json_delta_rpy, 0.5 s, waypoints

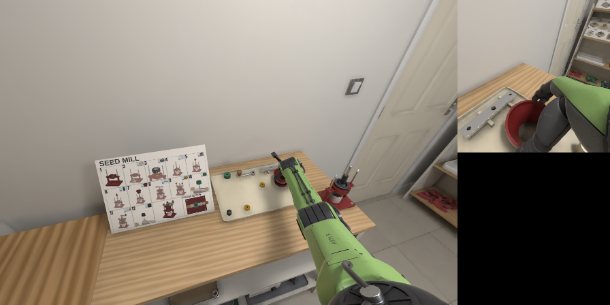R 610 -597 923, 42 4 -91, 8 -100 0, 85, tips 16 -3 124, 24 97 125, 6 97 125, -10 40 64. Base. Camera 127 -40 1581, 71 -36 -61, -46 -89 0

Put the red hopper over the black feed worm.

{"arm": {"position": {"x": -8.4, "y": -0.2, "z": 59.6}, "rotation": {"roll": -0.1, "pitch": 0.0, "yaw": -5.8}, "grip": 0.73, "thumb": {"thumb_x": 0.0, "thumb_y": 24.1, "thumb_z": 0.8}, "index": {"index_x": -1.0, "index_y": -12.0, "index_z": 1.0}, "middle": {"middle_x": 0.0, "middle_y": -12.0, "middle_z": 0.0}, "ring": {"ring_x": 0.0, "ring_y": 0.0, "ring_z": -5.7}}}
